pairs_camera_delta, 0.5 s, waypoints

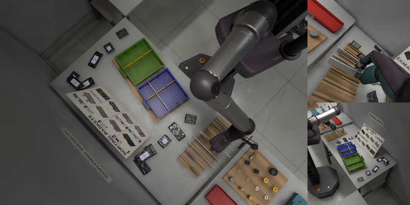R 330 226 1074, -1 17 99, -71 69 -12, 0, tips 15 40 124, 24 52 126, 6 53 125, -9 41 57, -21 41 52. Base. Camera 1972, 0 -16 -99

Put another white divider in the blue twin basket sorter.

position x=-117 y=-53 z=-44 rotation rx=+0.0 ry=+0.5 rz=+3.1 thumb thumb_x=+2 thumb_y=+19 thumb_z=-8 index index_x=-3 index_y=-10 index_z=-4 middle middle_x=-1 middle_y=-8 middle_z=-4 ring ring_x=-1 ring_y=+1 ring_z=-1 little little_x=+0 little_y=+1 little_z=-2 | base forward=+0 left=+0 turn_left=+0.0
